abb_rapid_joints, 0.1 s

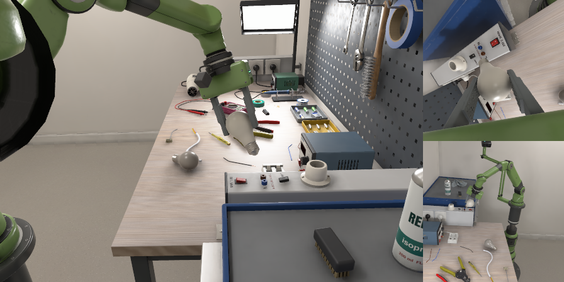R joints 5 40 71 -46 78 -49, 502 -128 1023, 4 -37 -93, -51 79 -34, 55. Camera 18 -557 1305, 61 67 -43, 72 -69 -4
MoveAbsJ [4.7,40.1,71.4,-45.7,78.2,-48.8], vmax, fine, tool0;
g_MoveTo 55.0;

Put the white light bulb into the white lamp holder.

MoveAbsJ [15.6,41.5,61.1,-30.7,80.9,-49.3], vmax, fine, tool0;
g_MoveTo 52.2;
